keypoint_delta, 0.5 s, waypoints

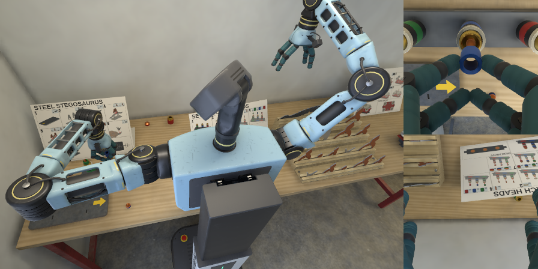R 363 390 739, 0 100 0, -98 0 -21, 112, tips 19 -66 131, 19 66 131, -19 66 131, -19 -66 131. L -376 749 545, 0 100 0, 98 1 22, 15, tips 19 16 130, 19 -16 130, -19 -7 127, -19 6 127. Base. Camera 922, 3 74 68, 100 -5 0

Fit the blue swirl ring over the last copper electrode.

R500500500 L499508502486499498514499504t500491497i500513495m500504498r500497498 B500500500
